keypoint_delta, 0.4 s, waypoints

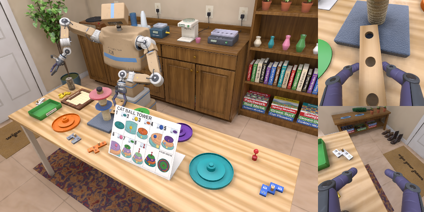R -1008 826 1779, -67 65 -35, -46 0 89, 59, tips 0 -38 146, 0 38 146. L -384 963 1400, -18 75 -63, -96 0 27, 42, tips 0 29 146, 0 -29 146. Base. Camera 1754, -5 58 81, 100 8 0

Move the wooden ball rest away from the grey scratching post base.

R500500500503500496498500504t500500500i500500500 L455472522528511511445511529t500467489i500543484 B500500500
